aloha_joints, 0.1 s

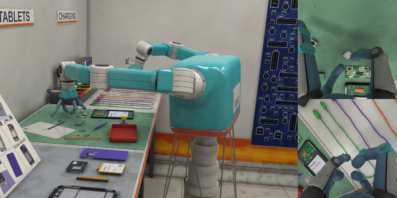R joints 88 58 -64 118 81 -84 -121, 468 -150 915, 33 12 -94, -88 -33 -35, 6, tips 0 0 123, 19 0 91, 0 19 91, -19 0 91. L joints 90 30 -75 46 -88 88 13, 626 180 822, -1 -1 -100, 94 -35 -1, 21, tips 0 17 111, 92 0 112, 0 -18 111, -91 0 113. Torso joints 320. Base. Camera -283 1464 1303, 35 -90 -25, -93 -38 4
[1.573, 0.529, -1.309, 0.801, -1.535, 1.530, 0.229, 0.17, 0.000, 0.017, 0.111, 0.092, 0.000, 0.112, 0.000, -0.018, 0.111, -0.091, 0.000, 0.113, 1.534, 1.013, -1.121, 2.068, 1.415, -1.468, -2.107, 0.05, 0.000, 0.000, 0.123, 0.019, 0.000, 0.091, 0.000, 0.019, 0.091, -0.019, 0.000, 0.091, 0.320, 0.000, 0.000, 0.000]

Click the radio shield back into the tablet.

[1.557, 0.511, -1.315, 0.775, -1.542, 1.510, 0.215, 0.17, 0.000, 0.017, 0.111, 0.096, 0.000, 0.108, 0.000, -0.018, 0.111, -0.094, 0.000, 0.110, 1.535, 1.013, -1.121, 2.068, 1.415, -1.468, -2.107, 0.05, 0.000, 0.000, 0.123, 0.019, 0.000, 0.092, 0.000, 0.020, 0.091, -0.019, 0.000, 0.092, 0.320, 0.000, 0.000, 0.000]
